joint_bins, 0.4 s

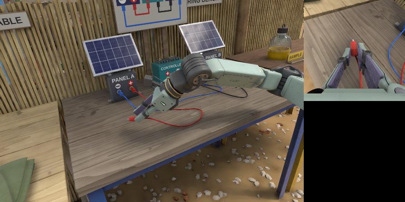R joints 43 79 -75 132 -120 71 30, 683 259 75, 51 55 -66, 81 -57 15, 17. Torso joints 566. Base. Camera 142 442 412, 82 -35 -45, -44 -90 -10

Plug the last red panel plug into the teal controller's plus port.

153 125 133 118 121 136 144 0 128 128 128 128
